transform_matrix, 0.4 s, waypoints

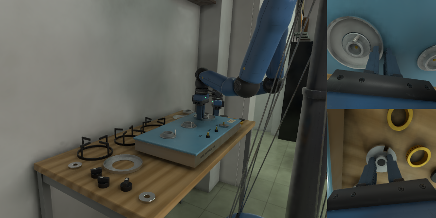R 341 -328 31, 0 0 -100, 29 -96 0, 27. L 390 -97 92, 0 0 -100, 21 98 0, 16. Base. Camera 142 1095 394, 35 -91 -22, -93 -36 2
right matrix: 0.957 0.291 0.002 0.341 0.291 -0.957 0.000 -0.328 0.002 0.001 -1.000 0.031; gripper: 0.027
left matrix: -0.978 0.209 0.001 0.390 0.209 0.978 0.000 -0.097 -0.001 0.000 -1.000 0.092; gripper: 0.016
base: 0.000 0.000 0.000

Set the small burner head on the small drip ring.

right matrix: 0.954 0.299 0.002 0.341 0.299 -0.954 0.000 -0.326 0.002 0.001 -1.000 0.041; gripper: 0.017
left matrix: -0.978 0.209 0.001 0.390 0.209 0.978 -0.001 -0.097 -0.001 0.000 -1.000 0.103
